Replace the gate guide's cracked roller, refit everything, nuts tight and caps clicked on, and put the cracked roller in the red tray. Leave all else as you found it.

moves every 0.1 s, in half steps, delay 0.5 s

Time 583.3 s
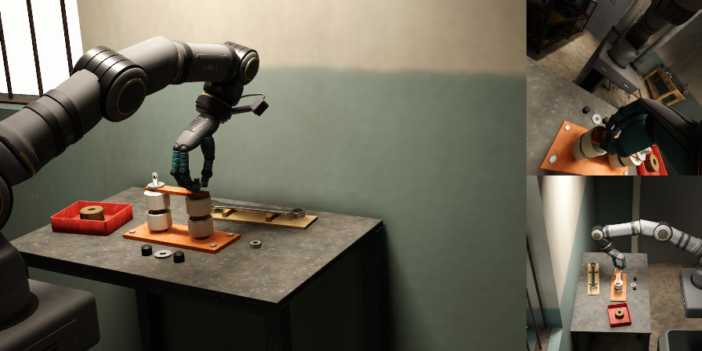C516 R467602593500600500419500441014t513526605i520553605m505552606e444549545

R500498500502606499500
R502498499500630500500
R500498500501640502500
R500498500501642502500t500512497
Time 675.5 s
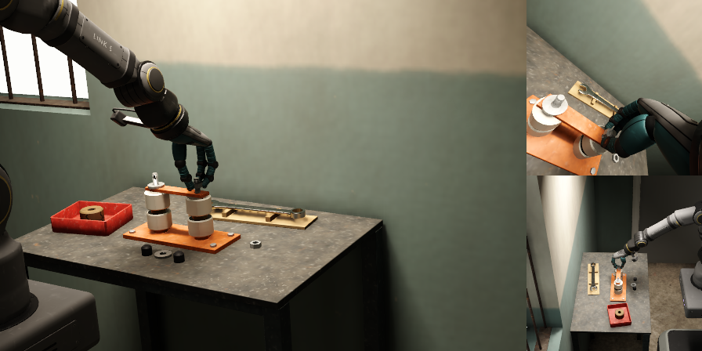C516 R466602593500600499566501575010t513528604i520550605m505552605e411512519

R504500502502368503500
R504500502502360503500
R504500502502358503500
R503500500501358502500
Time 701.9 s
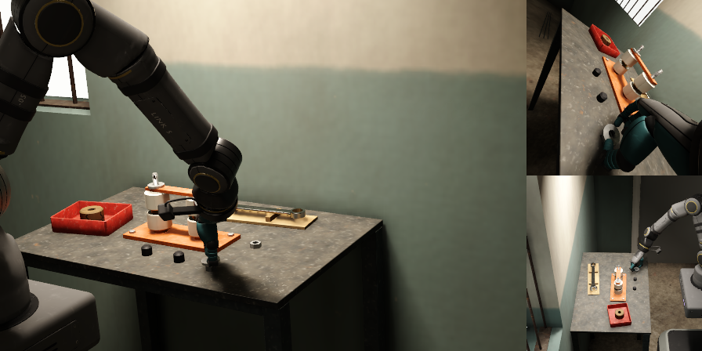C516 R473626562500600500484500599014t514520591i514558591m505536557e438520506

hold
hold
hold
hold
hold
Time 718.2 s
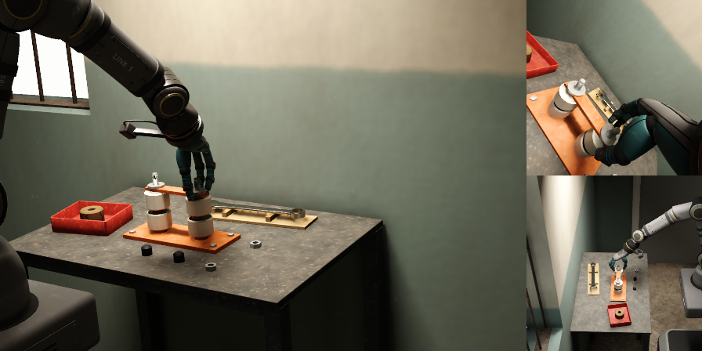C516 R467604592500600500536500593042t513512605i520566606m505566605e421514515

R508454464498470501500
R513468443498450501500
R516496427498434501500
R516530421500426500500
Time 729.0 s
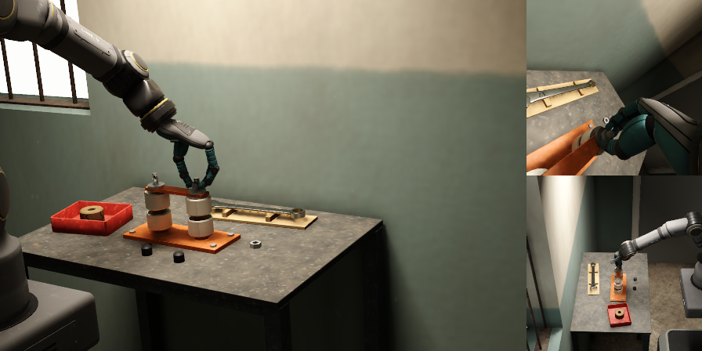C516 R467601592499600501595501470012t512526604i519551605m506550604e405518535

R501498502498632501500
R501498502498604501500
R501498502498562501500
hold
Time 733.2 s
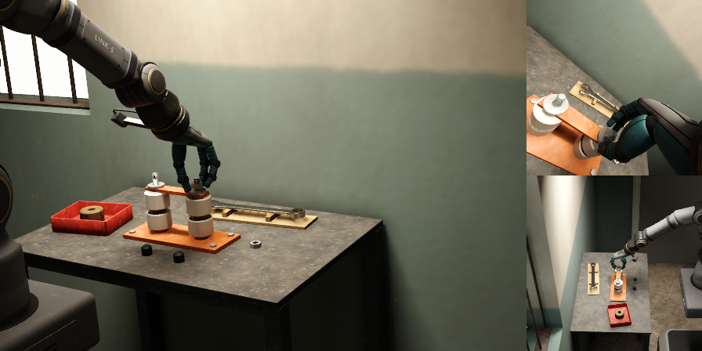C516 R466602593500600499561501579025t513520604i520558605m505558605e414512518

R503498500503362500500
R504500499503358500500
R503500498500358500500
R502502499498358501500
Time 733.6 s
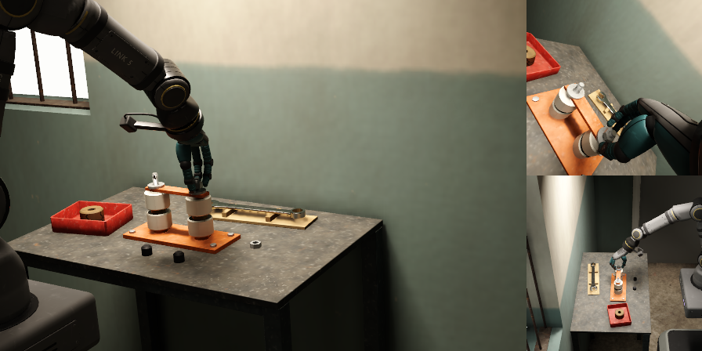C516 R466602593500600498520502598025t513520604i520558605m505558605e423515516

R500502497498360501500
R500502497498360501500
R502500499500360500500
R500498500499360498500
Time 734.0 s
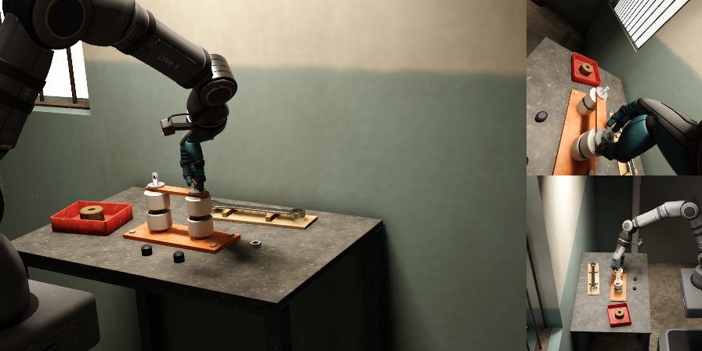C516 R467602593501600500454500589025t513520604i520558605m505558605e435521518

R500498500499360498500
R500498500497384500500
R500498500497426500500
hold
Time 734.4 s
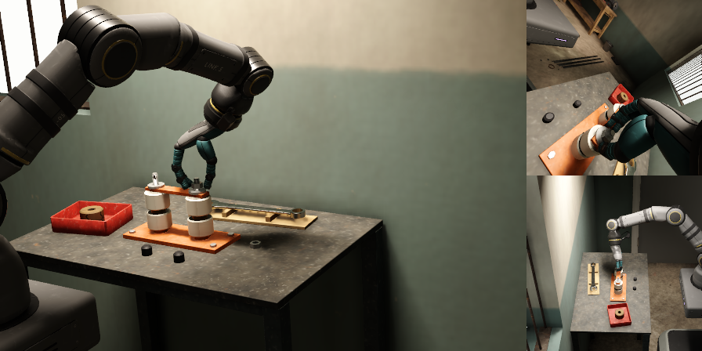C516 R467602593500600500404500529025t513520604i520558605m505558605e447535528

R499498498
hold
hold
Rt500502500i500497500m500498500
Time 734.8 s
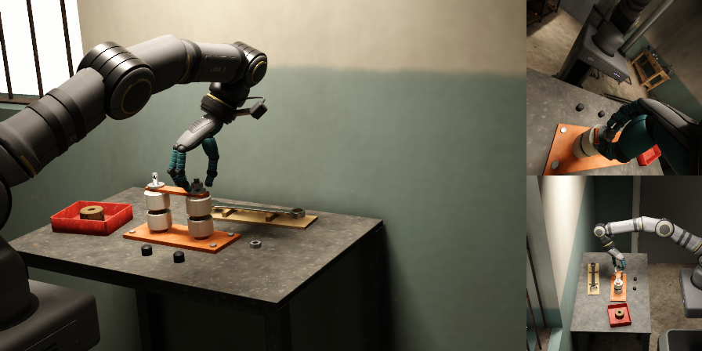C516 R467602593500600501412500453025t513520604i520558605m505558605e447549542

Rt500508500i500492500m500492500
Rt500503500i501497500m500499500
Rt500506499i500497499m500498499
Rt500502500i500499500m500497500
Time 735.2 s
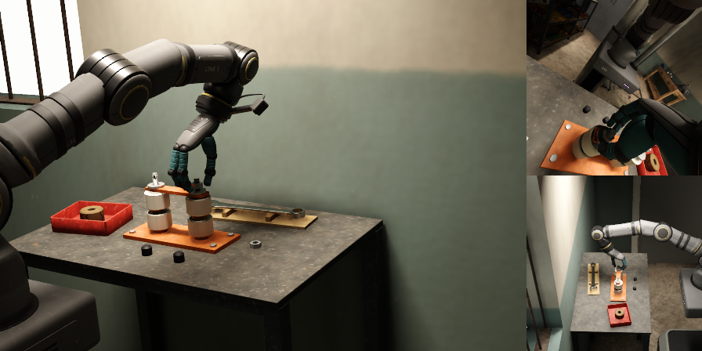C516 R467602593500600500419500441025t513520604i520558605m505558605e445550545

Rt500503500i500499500
Rt500497501i500501501
Rt500502500i500498500m500500499
Rt501508498i499496499m500498499
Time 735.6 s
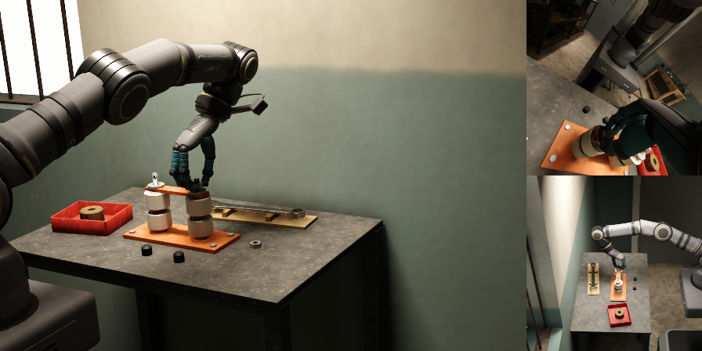C516 R467602593500600500419500441017t513525604i520554606m505554605e445550545

Rt501510497i499494498m500497498
R500500500500508500500t500507498i499496499
R500500500500544500500t500507497i500496498m500496498
R502500499500588500500
R502498499501622502500t501509497i499494498m500496499
R502498499501636502500
R499496498501640502500t503510498i499494499
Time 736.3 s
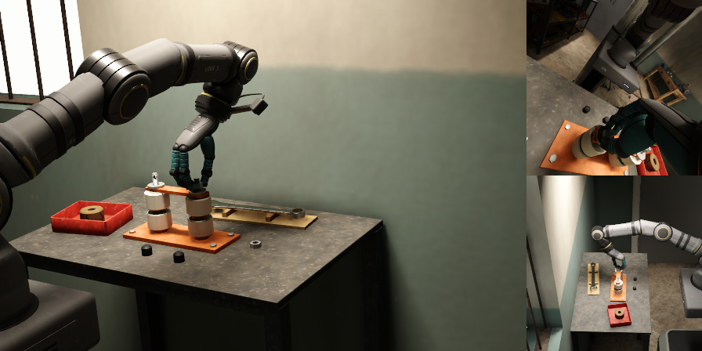C516 R467602593500600500419500441013t513527604i520553605m505552605e445550545

R499498498501642502500t503512497i499493499m499496499
R499498498501644502500t504513496i499493498
R499498498501644502500t504514496m500496499
R499498498500642500500i499493498
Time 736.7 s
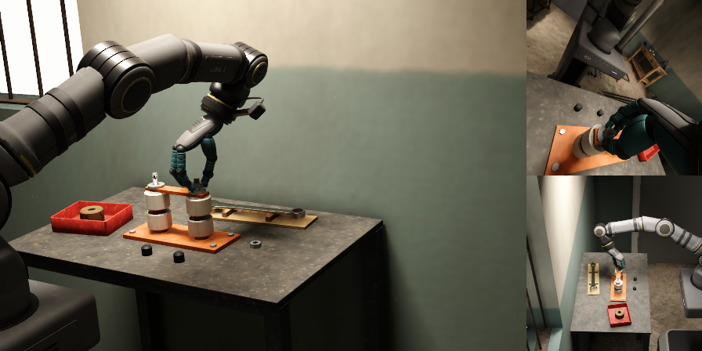C516 R467602593501600500403501474011t511528603i520552605m506551604e448546539

R499498498500642500500
R497498500500642500500
R497498500502638499500
R498500501502622499500t505515495
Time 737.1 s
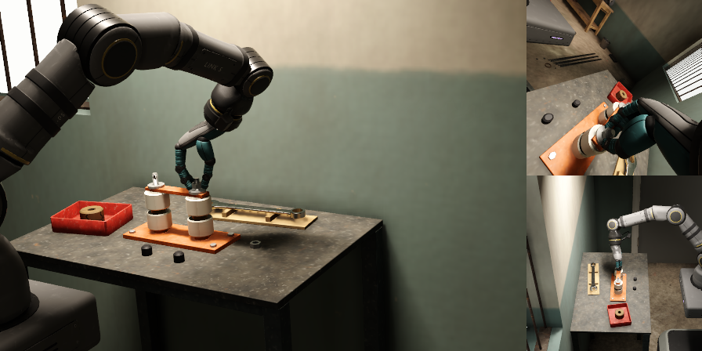C516 R467602593500600500414500551010t511528604i520551605m505549604e445531524

R498500501502602499500
R498498501502588499500
R497498502500580500500
R498498504500576500500t506514495i498492497m499496498
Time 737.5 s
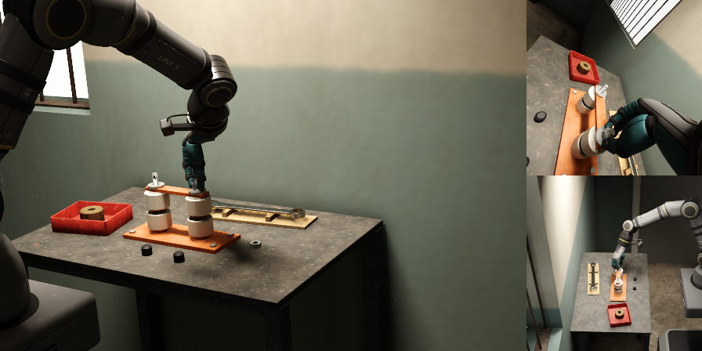C516 R467602593500600499477501597009t511528604i520551605m506549604e431518516

R496498505502572499500
R498498504502572499500
R498498504502582499500
R499498506499604498500
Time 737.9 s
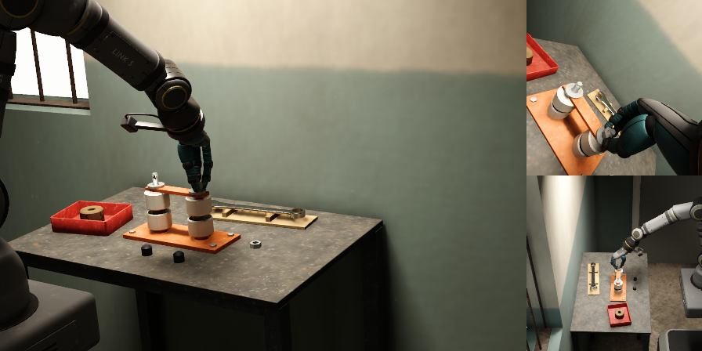C516 R467602592500600499545501589009t511528604i521551606m506549604e416513517

R501498504499624498500
R502498506498638497500
R502498506499642496500
R501498504498642497500t507514495
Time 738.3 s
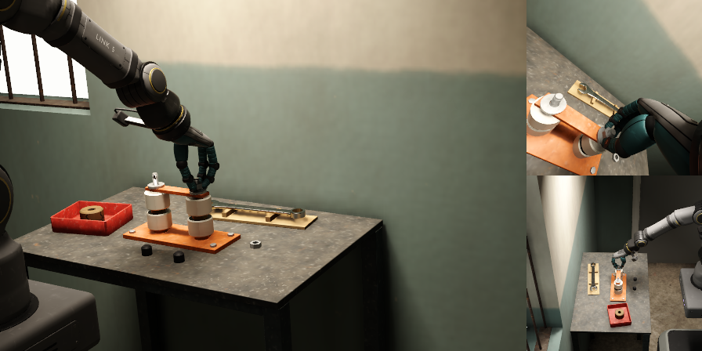C516 R467602592499600500574501567009t511529604i520551605m505549604e411512520

R501498504499642498500
R502498503499642498500
R502498503500642500500
R502498503500642500500
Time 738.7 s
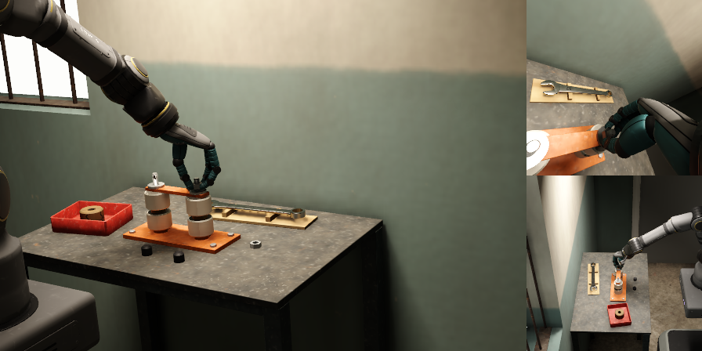C516 R467602592498600500599502510009t511528604i520551605m505549604e406515529

R502498503498640501500
R504498502498640501500
R503498500498616501500
R504498499498574501500
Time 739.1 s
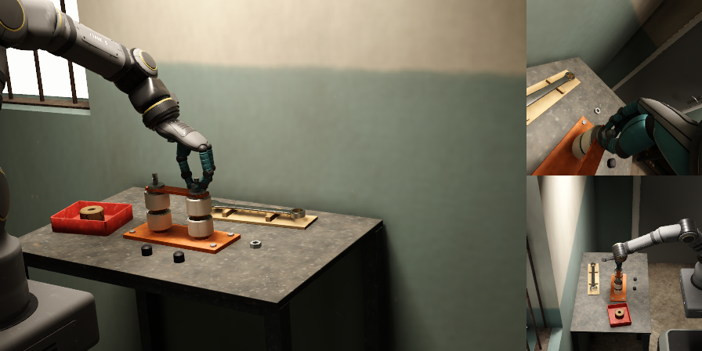C516 R466602592500600501576501435009t512528604i520551605m505549604e406526546

hold
hold
hold
hold
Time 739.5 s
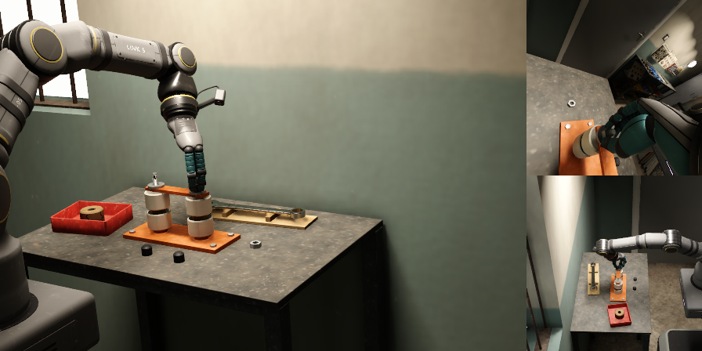C516 R466602593500600501507501400009t513528604i520552605m505549604e416541557

R503498498500500500500t503507498i499495498m500498499
Rt500501500i500499500m500499500
Rt500499500i500501500m500501500
Rt500499500i500502500m500502500
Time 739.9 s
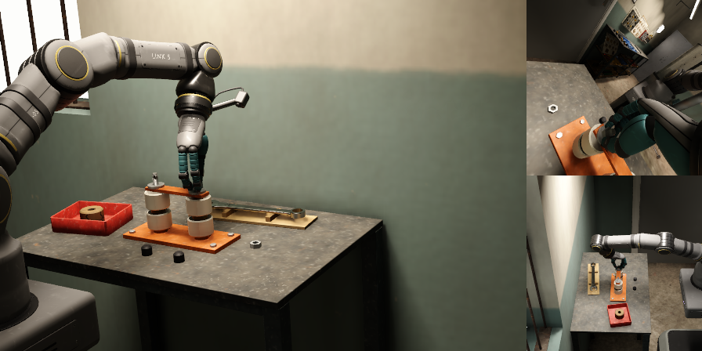C516 R466602593500600500475500403009t513528604i520552605m505549604e422547558

Rt501498500i500503500m500503500
Rt501498500i500503500m500503500
Rt501494500i500505500m500507500
Rm501507500
Rm501505501
hold
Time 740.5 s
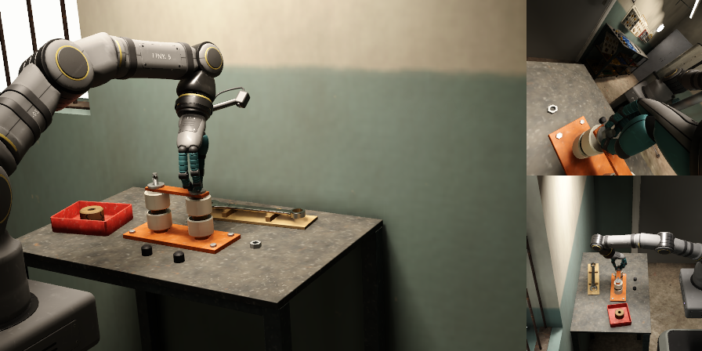C516 R467602593500600500474500403013t512526604i520553605m505551604e423547558

R500500500
hold
R500500500500476500500
R500500500500434500500
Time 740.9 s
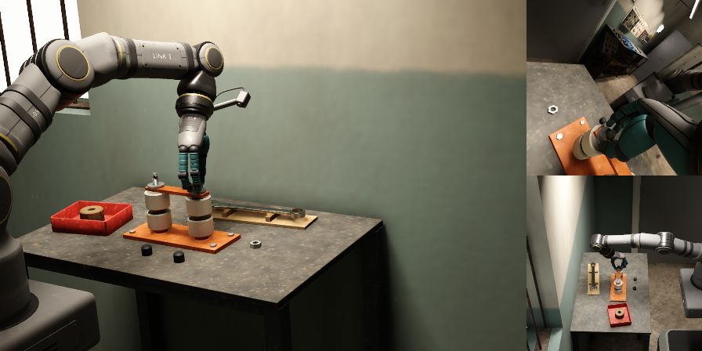C516 R467602593500600500474500403024t513521604i520558605m505558604e423547558

R500500500500392500500
R500498500500368500500
R502498499500360500500
R502498499499358498500
R500498500499358498500
R499498498499358498500
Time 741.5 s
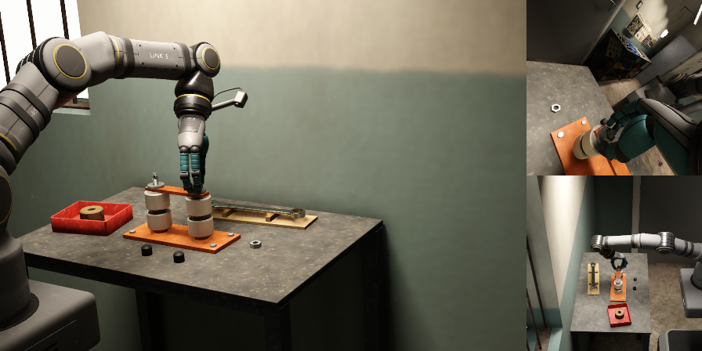C516 R467602593500600500486500401026t513520604i520559605m506559605e420545558

R497498500500358500500
R499500498500358500500
R498500501500362500500
R498502501500366500500
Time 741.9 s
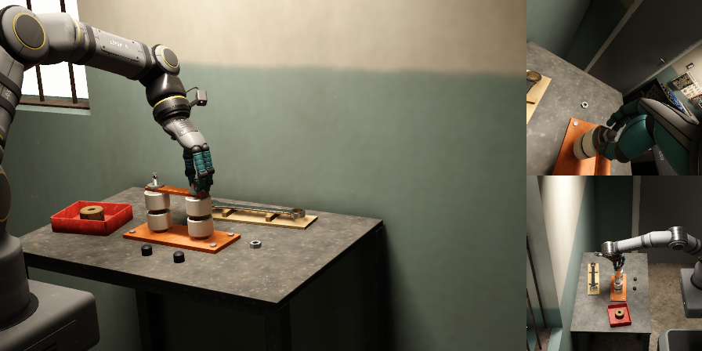C516 R467602593500600501557501418026t513520604i520559605m506559605e408531551

R498500501501376502500
R500498500501394502500
R503496500502412499500
R504498499502424499500
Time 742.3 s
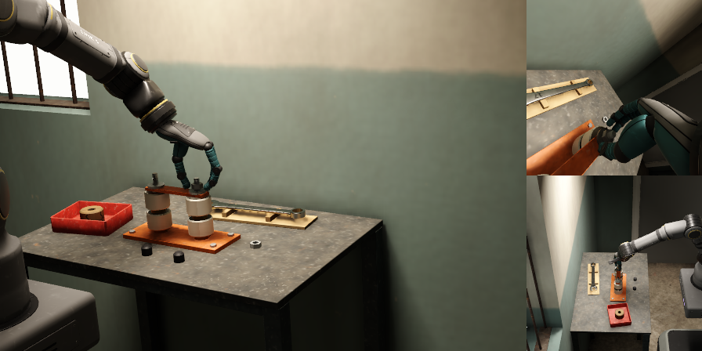C516 R467602593500600500599500485026t513520604i520559605m506559605e404518535

R504500499502426499500
R504500499500426500500
R504498502500422500500
R504498502500420500500
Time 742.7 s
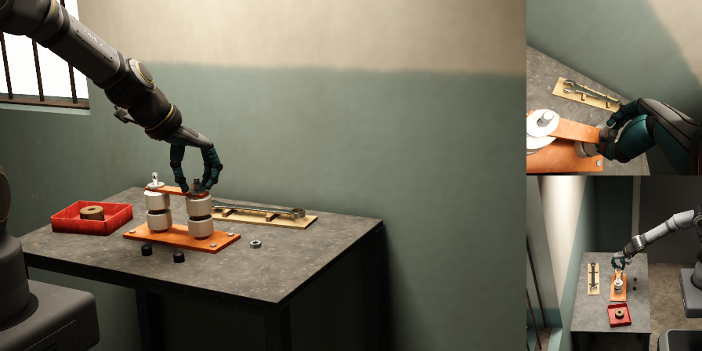C516 R466603593499600499584502554026t513520604i520559605m506559605e408513523

R502496503503404500500
R501498502503384500500
R501498502503368500500
R503498500501360502500
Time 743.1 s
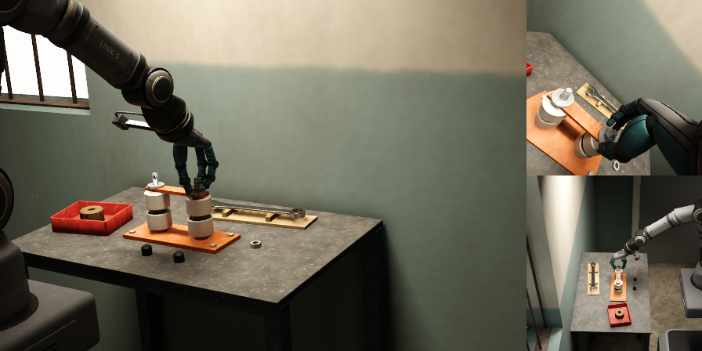C516 R466603593500600499554501584026t513520604i520559605m506559605e415513517

R503500498500358500500
R503502498500360500500
R502502496500360500500
R500502497498360501500
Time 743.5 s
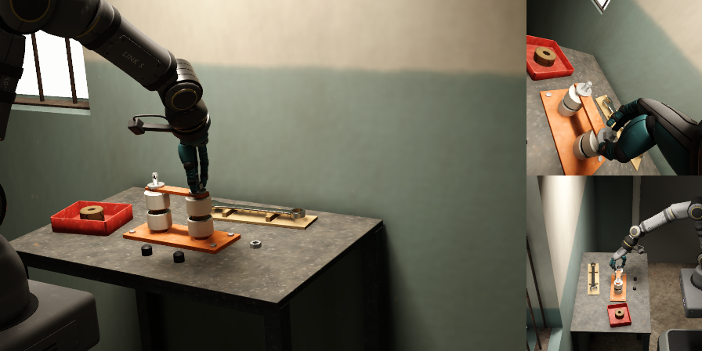C516 R466602593500600499497501600026t513520604i520559605m506559605e429517516

R502500499497360500500
R500500500497360500500
R500500500499360498500
R500500500500362500500
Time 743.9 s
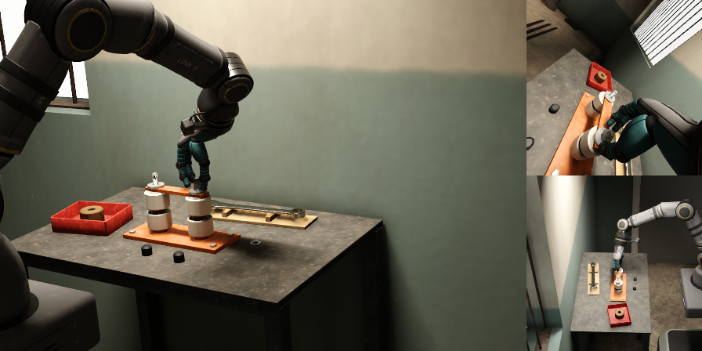C516 R467602593501600500433500574026t513520604i520559605m506559605e441525520

R500498500498396501500
R498496501497438500500
hold
R499498498
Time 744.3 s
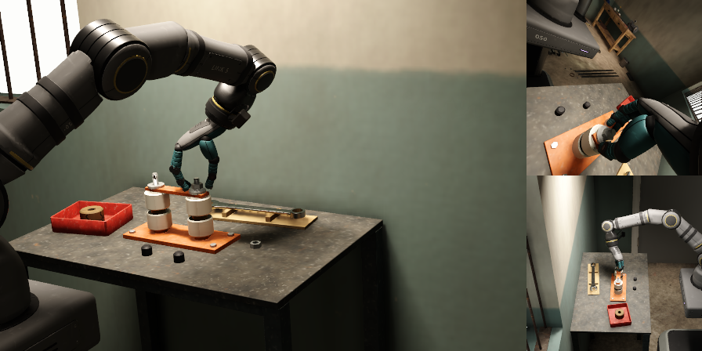C516 R467602593500600500400500493026t513520604i520559605m506559605e448544536

R499500498500500500500
hold
hold
Rt500504500i500495500m500495500
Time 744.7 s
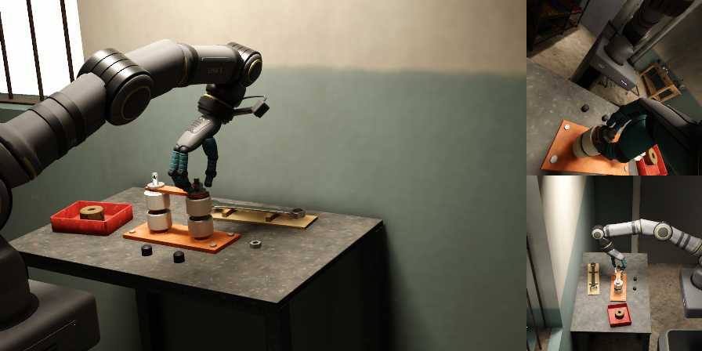C516 R467602593500600500419500442026t513520604i520559605m506559605e445550545

Rt500510500i500489500m500489500
Rt500503499i499498499m500498499
Rt500499500i499498499m500499499
Rt500502499i499497499m500496498
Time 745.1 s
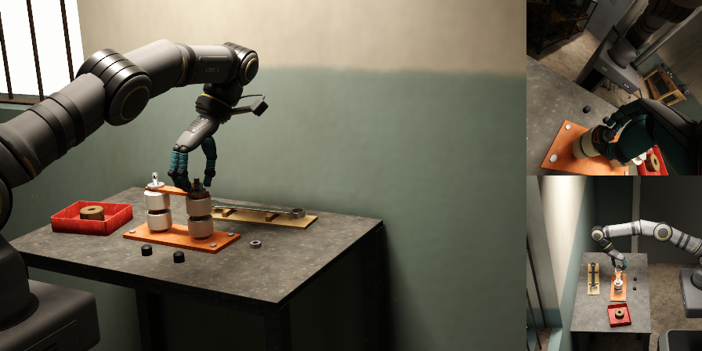C516 R467602593500600500419500441026t513520604i520559605m506559605e445550545

Rt501508498i499493499m499493498
Rt501514496i499491498m499490497
Rt501514496i499491498
R501500502500516500500t501509498i499493498m500496499
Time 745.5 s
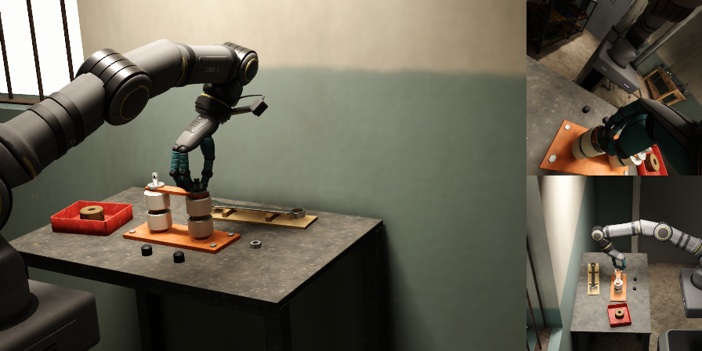C516 R467602593500600500419500441016t513525604i520553605m506554606e445550544

R501500502502558499500
R503500500502600499500
R503500500500628500500t501510497i499492497m500495498
R502498499501638502500t502512496i498491497
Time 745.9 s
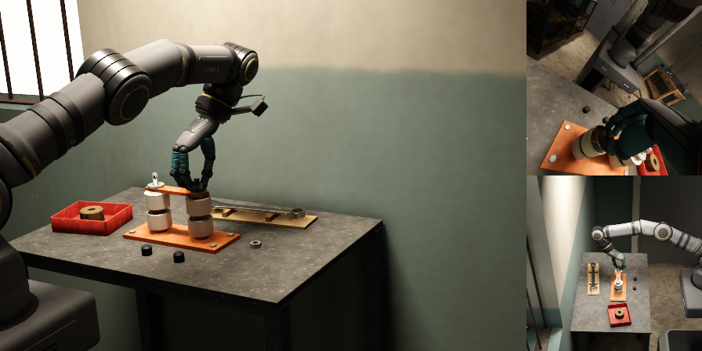C516 R467602593500600500419500441012t513527604i520551605m505551604e445550544

R502498499501642502500t503512496i498490496
R500498497501644502500t504513496i498489497m500496499
R500498497501644502500
R500498497501644502500
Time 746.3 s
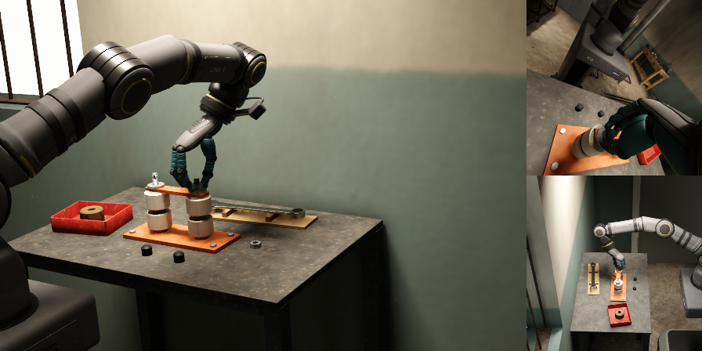C516 R467602593501600500404501471011t511527604i520552606m505550605e447547541

R499500498500642500500
R499500498500642500500t506513496m500498499
R498500497500642500500
R498500497500636500500
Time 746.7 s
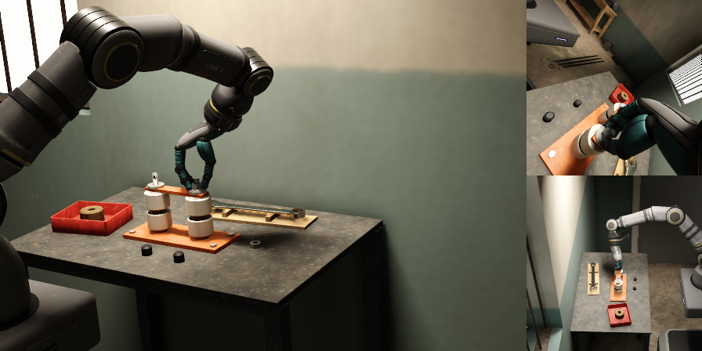C516 R467602593500600500417500556009t510527604i521551606m505548604e445530523

R498500497500618500500t507514496
R497500500500598500500
R497500500502584499500
R497500502502578499500t507513496i497489496
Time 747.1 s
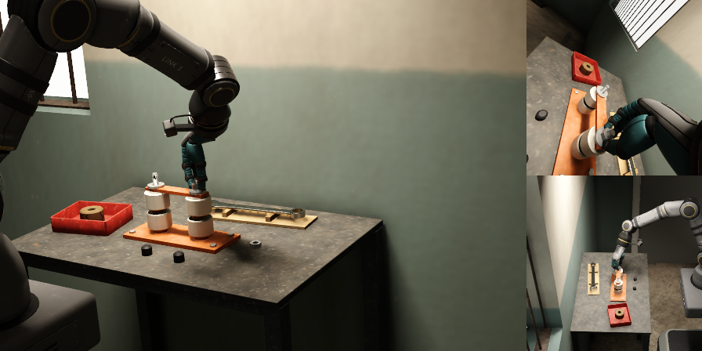C516 R467602593500600499473501596009t510527604i521550606m505548604e435520516

R497500502502574499500
R495500504500574500500
R495500504500574500500
R498500504500590500500t508513496
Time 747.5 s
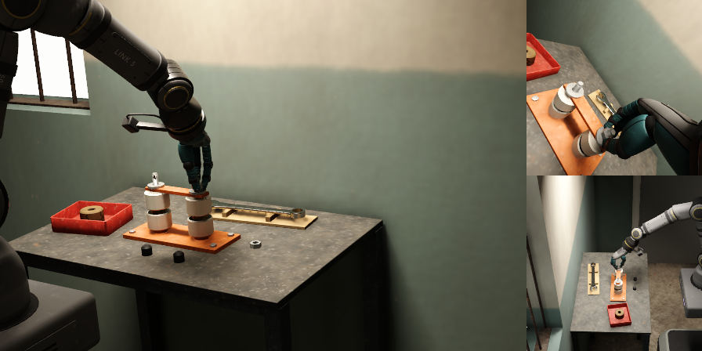C516 R467602593500600499537501593009t511528604i521551606m505548604e420513515

R498500504499612498500
R501498504499630498500
R499498506498640497500
R501498504499642496500i497488495
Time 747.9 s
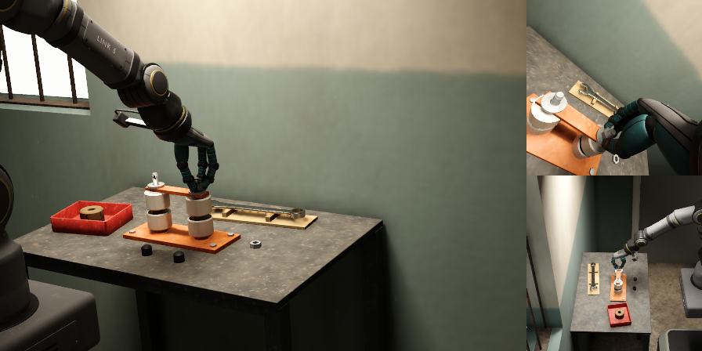C516 R467602592499600500572501569010t511528604i521551606m505549605e412512519

R499498506499642498500
R501498504499642498500
R501500504500642500500
R501500504500642500500t508515495m500499500
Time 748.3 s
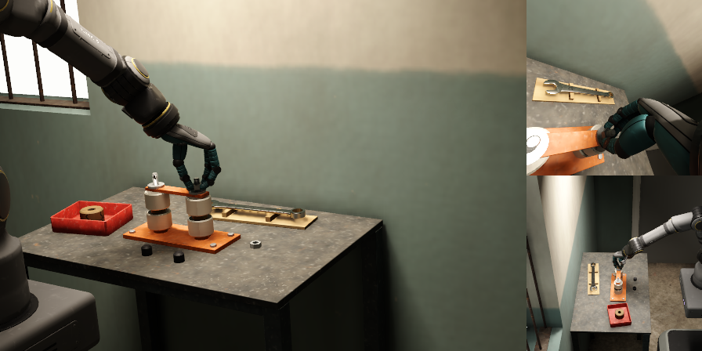C516 R467602592498600500599502515010t512527604i521551606m505548604e406514527

R501500504500642500500
R502500503500642500500
R504500502498638501500
R504498502498606501500
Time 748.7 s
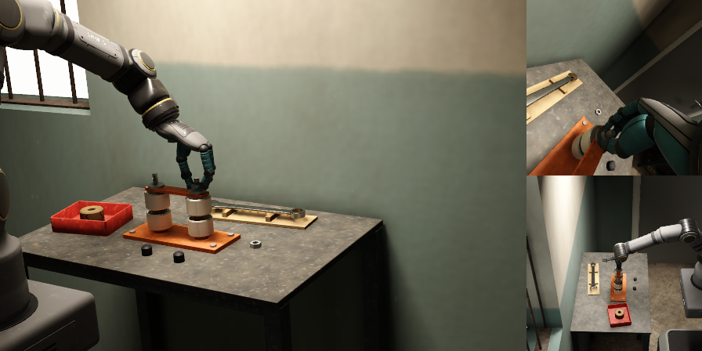C516 R467602592500600500579500439010t512527604i521551606m505548604e404524543

R504498499500562503500
R504498499t505513495i497486495m500498499
hold
hold
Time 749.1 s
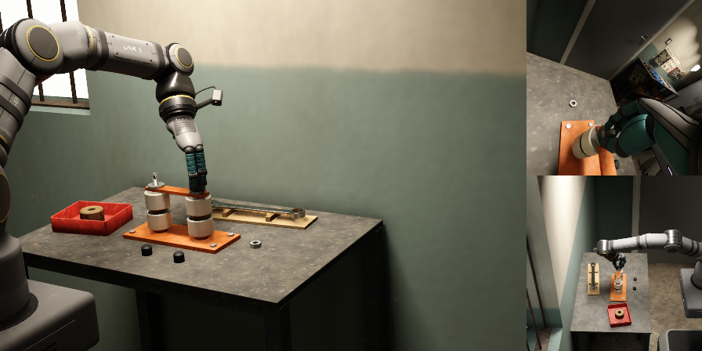C516 R466602593501600501511501401010t514528604i521552606m505549605e413539556

hold
Rt503508497i498491497m500499499
Rt500501500i500499500m500499500
R504500499t500499500i500501500m500501500
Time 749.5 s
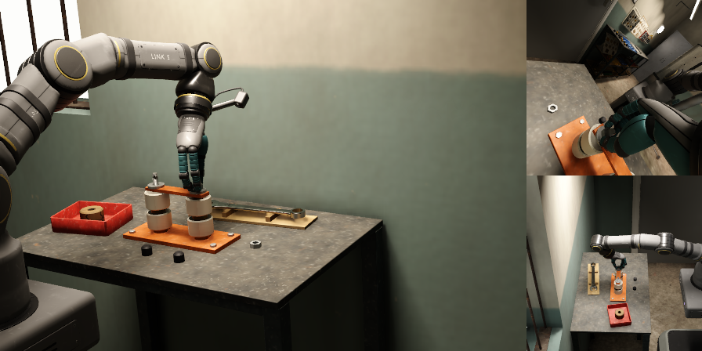C516 R466602593500600500475500403010t514528604i521552606m505549605e422547558

Rt500499500i500502500m500502500
Rt501498500i500503500m500503500
Rt501497500i500503500m500503500
Rt500494500i500507499m500508500
Rt499495500i499505499m500509500
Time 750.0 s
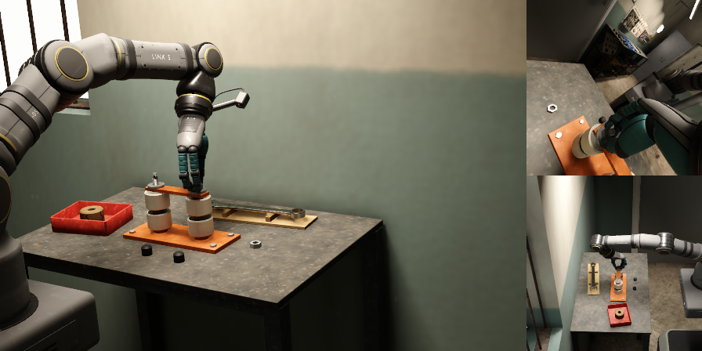C516 R466602593500600500474500403013t514526604i521554606m505550605e422547558

Ri499503499m500509500
Ri499500500m500504500
Rt499499500m500499500
hold
R502500499500484500500
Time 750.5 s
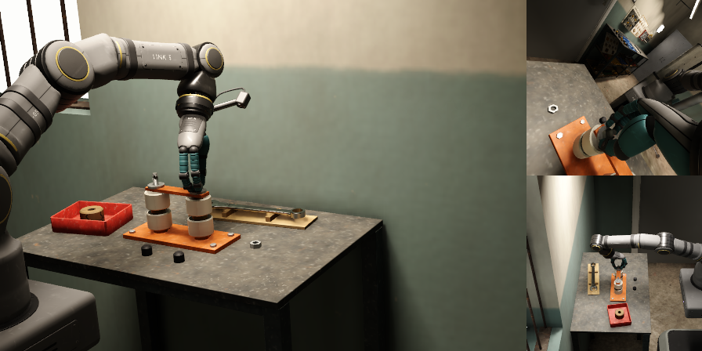C516 R467602593500600500474500403021t514523604i521558606m505555605e423547558

R502500499500444500500
R500500500500402500500
R499498498499372498500
R499498498499360498500
R500498497499358498500
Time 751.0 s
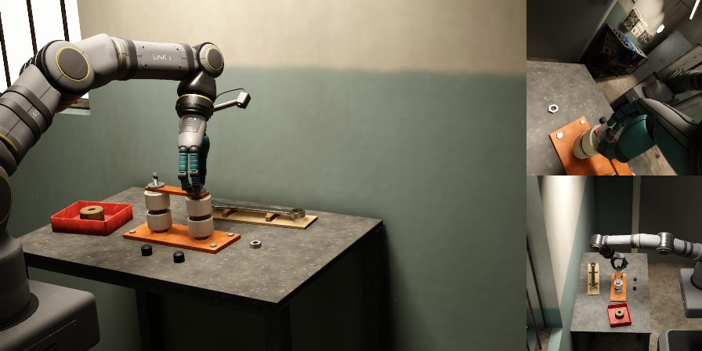C516 R467602593500600500475500403026t513520604i520559605m505560605e422547558

R500498500500358500500
R500498500500358500500
R500498500500358500500
R500500500500358500500
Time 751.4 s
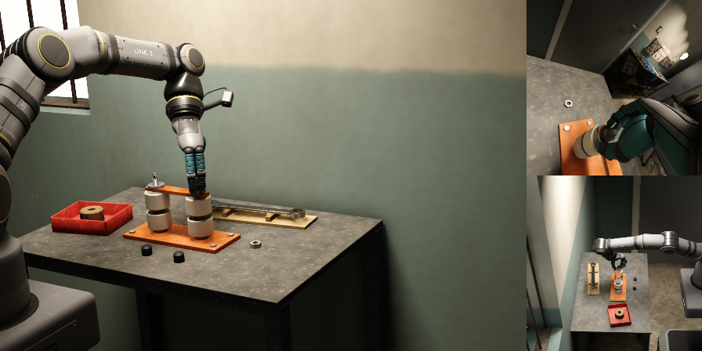C516 R467603593500600500516501401026t513520604i520559605m505559605e414540557

R498500501500360500500
R498500501500364500500
R497500500503372500500
R500500500503390500500
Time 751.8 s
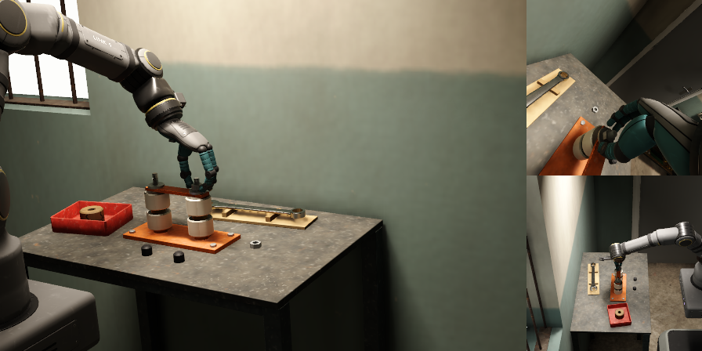C516 R467602593500600500588500452026t513520604i520559605m505559605e403522541

R502498499502408499500
R504498499502422499500
R504498499499426498500
R504498499500426500500
